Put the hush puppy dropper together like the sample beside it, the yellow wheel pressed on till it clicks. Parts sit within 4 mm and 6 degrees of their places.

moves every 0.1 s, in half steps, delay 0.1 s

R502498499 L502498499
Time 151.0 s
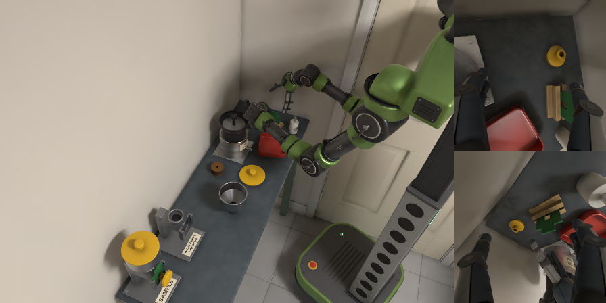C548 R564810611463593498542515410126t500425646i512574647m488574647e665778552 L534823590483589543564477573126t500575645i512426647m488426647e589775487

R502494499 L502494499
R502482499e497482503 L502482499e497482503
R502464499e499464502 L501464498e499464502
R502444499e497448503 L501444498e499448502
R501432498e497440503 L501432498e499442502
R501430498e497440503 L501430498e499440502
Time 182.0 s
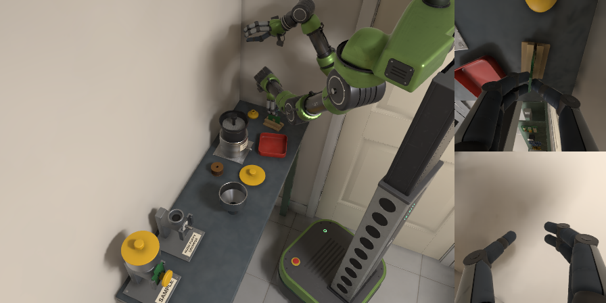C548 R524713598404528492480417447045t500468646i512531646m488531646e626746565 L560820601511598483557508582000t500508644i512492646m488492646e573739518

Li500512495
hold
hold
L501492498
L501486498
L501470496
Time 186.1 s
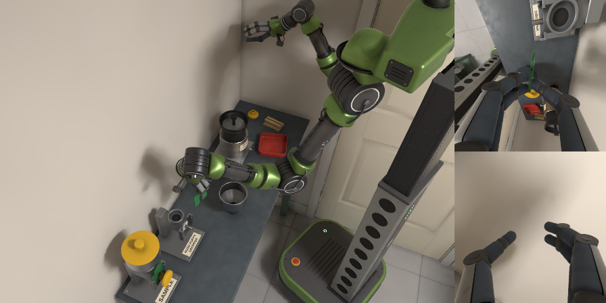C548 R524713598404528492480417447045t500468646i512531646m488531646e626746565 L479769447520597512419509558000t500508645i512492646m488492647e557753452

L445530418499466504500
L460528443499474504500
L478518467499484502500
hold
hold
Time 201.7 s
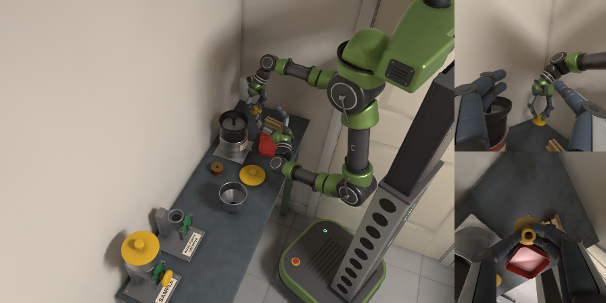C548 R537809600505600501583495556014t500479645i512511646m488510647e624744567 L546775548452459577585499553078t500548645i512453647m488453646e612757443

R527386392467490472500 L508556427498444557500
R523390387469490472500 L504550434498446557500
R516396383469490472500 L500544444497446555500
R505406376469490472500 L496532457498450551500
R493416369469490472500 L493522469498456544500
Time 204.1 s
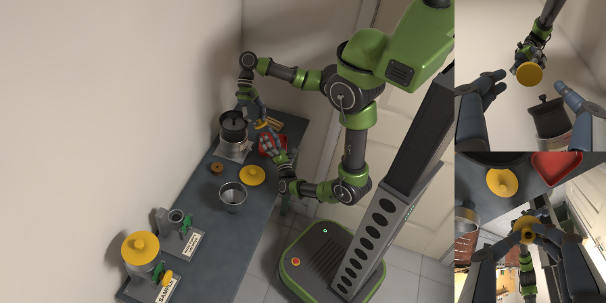C548 R535774540544583465571491570014t500479645i512511645m488509647e607735554 L545787532449429549532537587078t500548645i512453647m488453646e609758445

hold
L493492504501502502500t500494500i500505500m500505500
L484484511502504506500
L473472521502504508500
L468464526502504508500t500491500i500506500m500507500
L472464525t500499500i500501500m500501500
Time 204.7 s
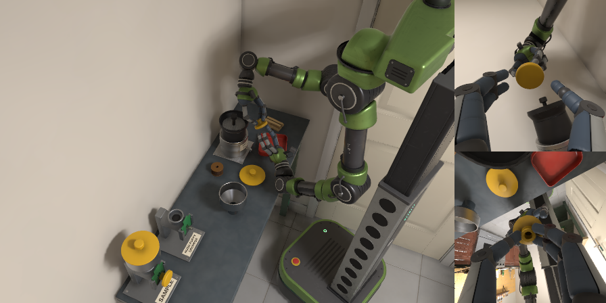C548 R536774540544583465571491570014t500479645i512511645m488509647e608735554 L542784534451428549533537587068t500543645i512458647m488458646e608758447

L480470518503502503500
hold
hold
hold
Lt500496500i500504500m500504500
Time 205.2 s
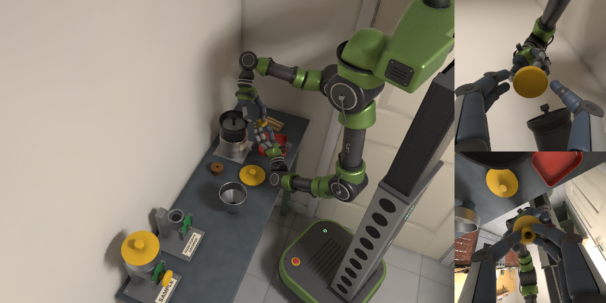C548 R536774540544583465571491570014t500479645i512511645m488509647e608735554 L539780536453426548533536587066t500542645i512459647m488459646e607759449

Lt500495500i500505500m500505500
Lt500495500i500505500m500505500
Lt500495500i500505500m500505500
Lt500495500i500505500m500505500
Lt500495500i500505500m500505500
R504498501 L502498499t500501500i500505500m500505500
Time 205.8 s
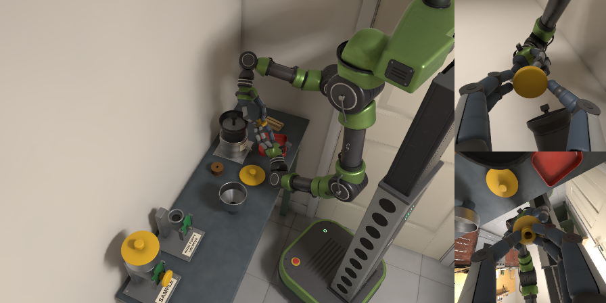C548 R535774541544583465571491570014t500479645i512511645m488509647e608735554 L538780536453426548533536587053t500535645i512466647m488465646e607759449

Li500501500m500501500
Lt500485497i500510498m500510498
Lt500469490i500520494m500519495
Lt500460483i500529490m500528491
Rt500512496i500492497m500488495 Lt500462484i500529490
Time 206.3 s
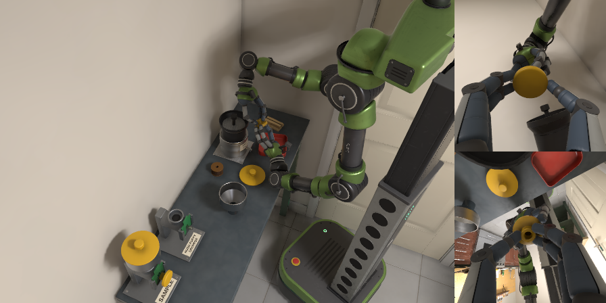C548 R536774541544583465571491570014t500479645i512511645m488509647e608735554 L538780537453426548533536587048t500533645i512468647m488469646e607759449

Rt500514495i500490496m500487494 Li500531490m500530491
Rt500516495i500489496m500486494 Lm500530490
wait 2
Rt500508498i500495498m500493497
Rt500500499i500500499m500501500
Rt500499500i500502500m500502500
Rt500498500i500503500m500503500
Rt500497500i500504500m500504500
Rt500493500i500510501m500512500
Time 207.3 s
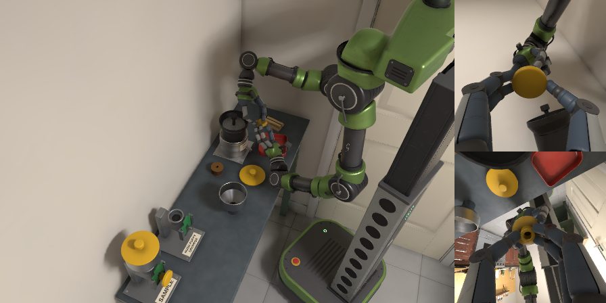C548 R536774541544583465571491570019t500476645i512512646m488511647e608735554 L538780536453426548533536587046t500532644i512468647m488469646e607759449

Rt500493500i500510501m500513500
Rt500496500i500508501
Rt500502500i500505500
hold
Rt500503500
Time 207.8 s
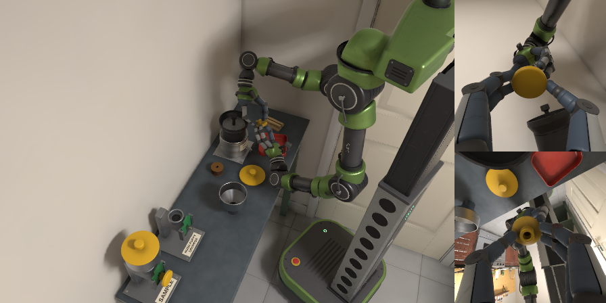C548 R536774541544583465571491570037t500470646i512523647m488524647e608735554 L538780536453426548533536587046t500532644i512468647m488469646e607759449

Rt500503500
Rt500502500
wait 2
R499492502 L504500499
R495484510 L505504496
R488468524501500504500 L500502487501498498500
R485456542504498507500t500496500i500504500m500504500 L491498478505496496500
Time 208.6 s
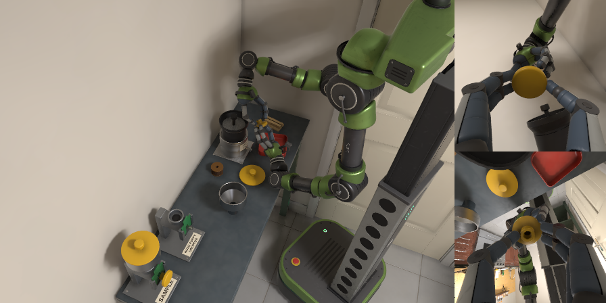C548 R535773541544583465571491570034t500474645i512525646m488525647e607735554 L538780536453426548533536587046t500532644i512468647m488469646e607759449

R494446566507496517500t500487500i500513500m500512500 L471486467510492491500
R509444587512492526500t500480500i500521500m500520500 L451474460517490487500
R537454606518488539500t500476500i500524500m500524500 L425454457520490482500
R565466614522484548500 L405438461523490479500
R591482611528482554500m500510499 L388424466522492477500
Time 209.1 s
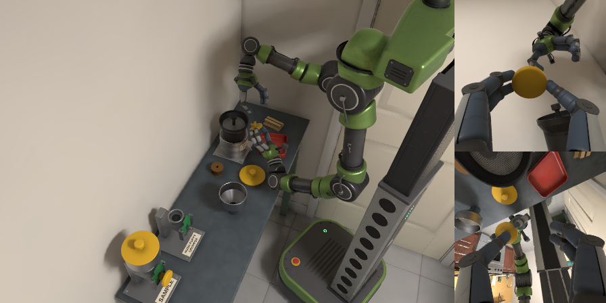C548 R534764554535589471570496572071t500455646i512543647m488543647e608734559 L532778530447426541531528591046t500532644i512468647m488469646e608759449

R610496603534478559500i500504500 L379418471522494477500
R622506587539476562500 L373416473520496477500
R628512573544474564500 L371418471518498476500
R622514554545476560500 L371422465514500475500
R612512540543478554500 L372430456511502474500
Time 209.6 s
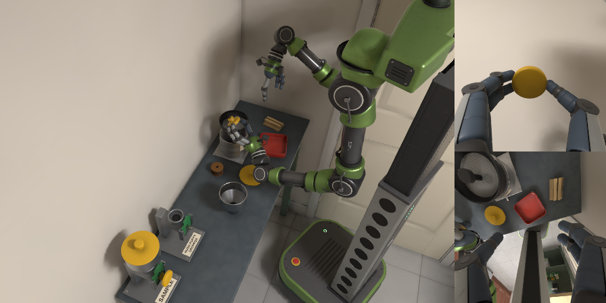C548 R553764574500600494558505581090t500446646i512553647m488553647e632750559 L508763524434430529531510595046t500532644i512468647m488469646e606760454

R588508524535484542500 L378446440507502473500
R565506514527488529500 L384464424504502470500
R538504508518494518500 L398492407499502467500
L413514394494502466500
L435544384490502465500
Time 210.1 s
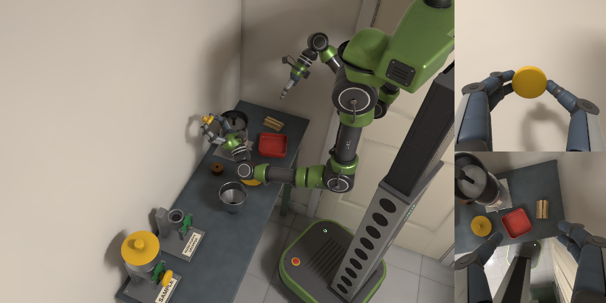C548 R568766580471595515548501588090t500446646i512553647m488553647e655759549 L484754513423442527533501594046t500532644i512468647m488469646e601760459

L456562378488502466500
R504498499 L478578375486500467500
L497588376485500469500
L512592378485500469500
L525594378485502469500
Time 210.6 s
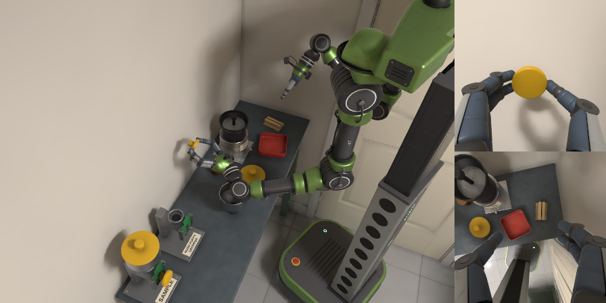C548 R569766580470594517548500588090t500446646i512553647m488553647e657759549 L475766490413463533535501594046t500532644i512468647m488469646e600761462

L533592378487502469500
L539588376487502469500
L543584375487500470500
L546578372487500470500
L547574369489498468500
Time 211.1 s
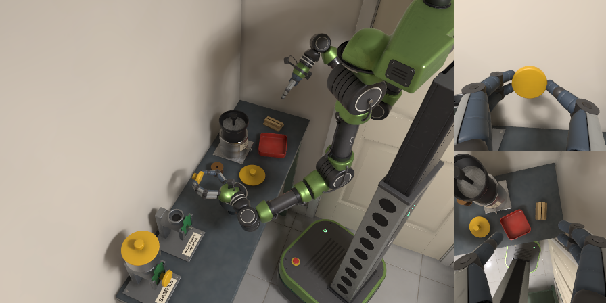C548 R569766580470594516548500588090t500446646i512553647m488553647e657759549 L480784467408484537537503593046t500532644i512468647m488469646e598761464

L544570366489498468500
L536566367488498466500t500464486i500531489
L526564369488500466500
L515558379488500466500
L505550396490500467500
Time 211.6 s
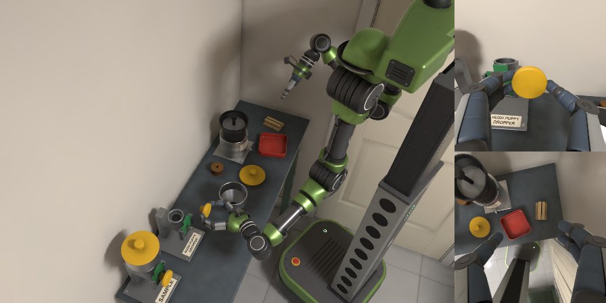C548 R569766580470594516548500588090t500446646i512553647m488553647e657759549 L488799442407507536537502593046t500532644i512468646m488469646e591761459

L498540421492502473500
L494528445494502479500
L495516470
hold
L503502495
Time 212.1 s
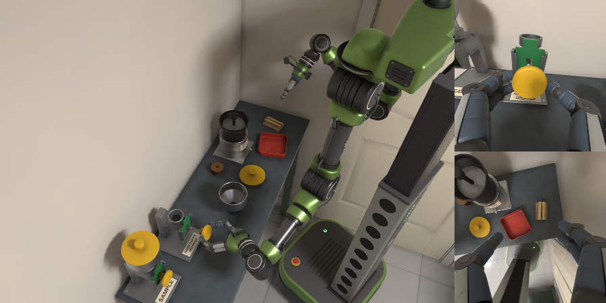C548 R569766580470594517548500588090t500446646i512553647m488553647e657759549 L487807426410524537538500592046t500532644i512468646m488469646e583759449

hold
hold
hold
hold
L493500504503500512500
L484500509509500522500
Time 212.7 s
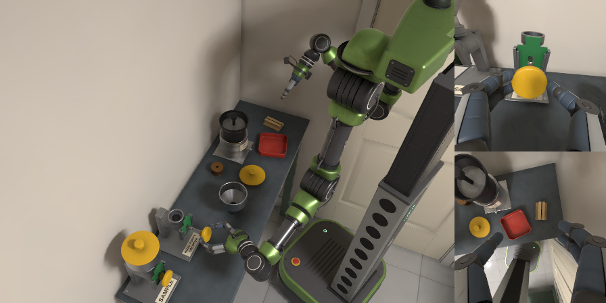C548 R569766580470594517548500588090t500446646i512553647m488553647e657759549 L487808426410525537538500593046t500532644i512468646m488469646e583759449

L472502512514502533500
L467502514517502537500
L469502513513500530500
L472500512
L478500511
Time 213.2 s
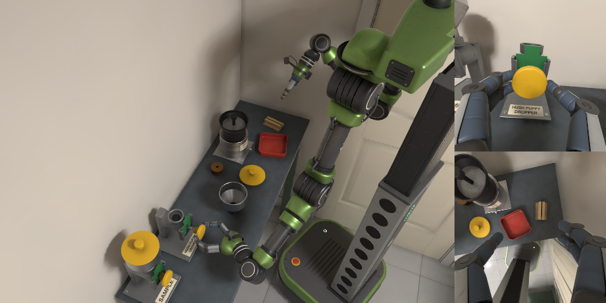C548 R569766580470594517548500588090t500446646i512553647m488553647e657759549 L481808428408504539539500592046t500532644i512468646m488469646e576757443

L484498509
L488498508
L489498505
L492498502
L496498501
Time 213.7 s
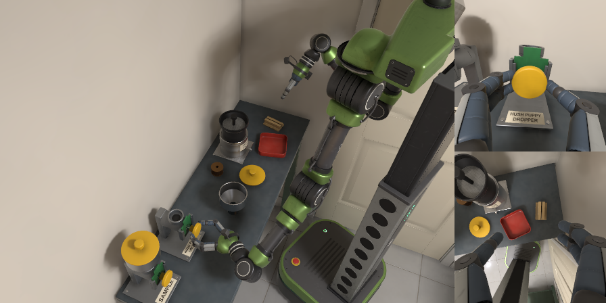C548 R569766580470594517548500588090t500446646i512553647m488553647e657759549 L478808430408502538538500592046t500532644i512468646m488469646e573756441

hold
hold
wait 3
L502496501
hold
hold
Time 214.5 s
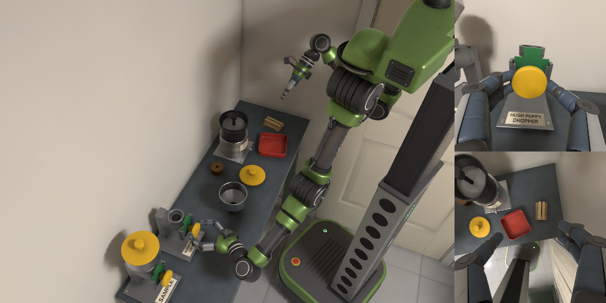C548 R569766580470594517548500588090t500446646i512553647m488553647e657759549 L477808430408503538538500592046t500532644i512468646m488469646e573756441

L504498501
hold
hold
L499498502
L495498504
L489498505501502502500
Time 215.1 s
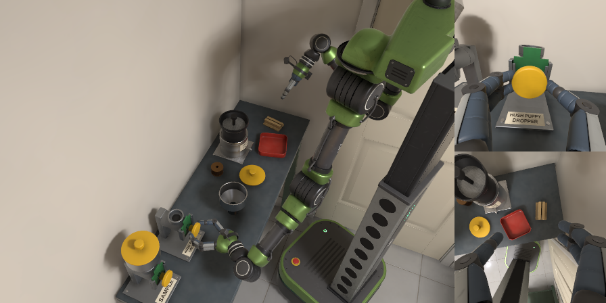C548 R569766580470594517548500588090t500446646i512553647m488553647e657759549 L477808430408503538538500592046t500532644i512468646m488469646e573756441

L487498506
L483498507
L479498508
L478498509
L476498509
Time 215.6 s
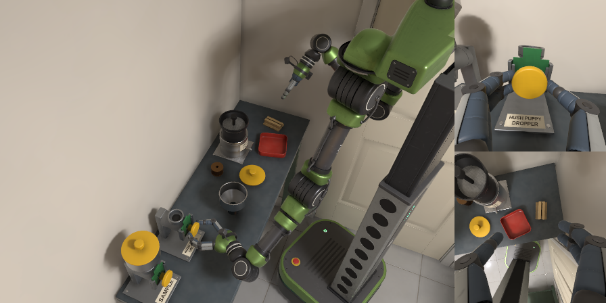C548 R569766579470594517548500588090t500446646i512553647m488553647e657759549 L476808431408502539539500592046t500532644i512468646m488469646e571756440

L476498509500500500500t500463485
hold
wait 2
L483498505
L488498503
L496498501
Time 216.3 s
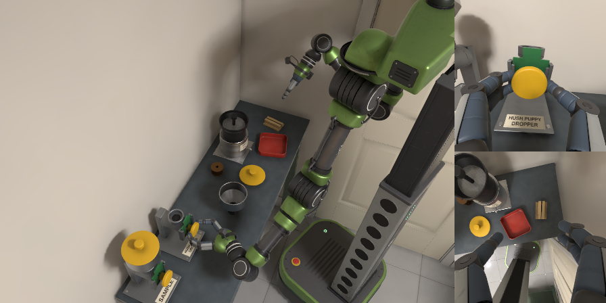C548 R570765579470594517548500588090t500446646i512553647m488553647e657759549 L476808431408502539539500592046t500532644i512468646m488469646e570755440

L502498499
L502498499
Lt500472490i500524494m500523494
Lt500490498i500508499m500508499
Lt500501500i500499500m500499500
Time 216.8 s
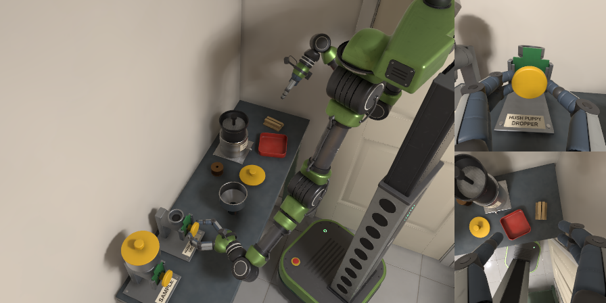C548 R569766580470594517548500588090t500446646i512553647m488553647e657759549 L476808431408502539539500592046t500532644i512468646m488469646e571756440

Lt500502500i500498500m500498500
Lt500503500i500497500m500497500
Lt500503500i500496500m500496500
Lt500507501i500493500m500493500
hold
hold
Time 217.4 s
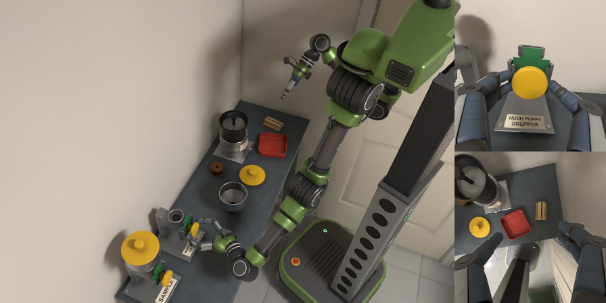C548 R569766580470594517548500588090t500446646i512553647m488553647e657759549 L476808431408502539539500592058t500538644i512463646m488463646e571756440

Li500499500
hold
hold
L510498497
L519496494
L535496492499500496500
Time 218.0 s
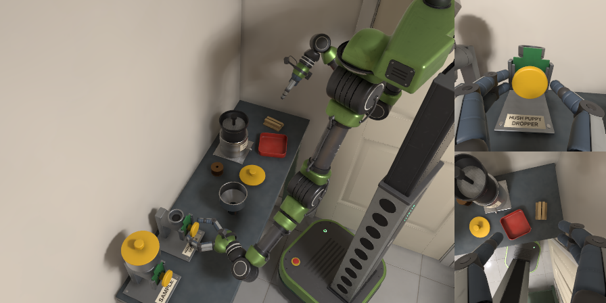C548 R569766580470594517548500588090t500446646i512553647m488553647e657759549 L476808431408502539539500592065t500542645i512459646m488459646e571756440

L548494492497500490500t500504500i500496500m500496500
L562490498494500481500t500512500i500488500m500488500
L569484507492500471500t500520500i500480500m500480500
L570474525486500460500t500522501i500478501m500475501
L565466543483500449500t500519501i500482501m500481501
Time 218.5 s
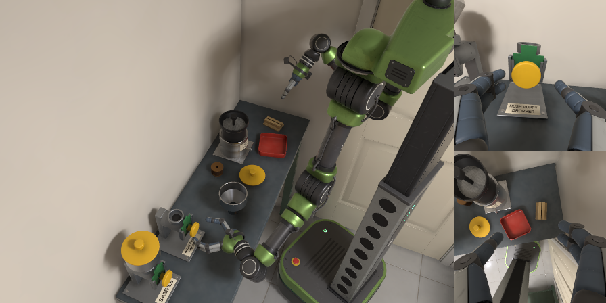C548 R569766580470594517548500588090t500446646i512553647m488553647e657759549 L484807430408510539539499592087t500553645i512449647m488449647e580759447

L555458561480502439500t500514500i500486500m500486500
L546450572478502433500t500508499i500492499
L538448579477500430500
L531448585477500428500
L531454591477498428500t500501500
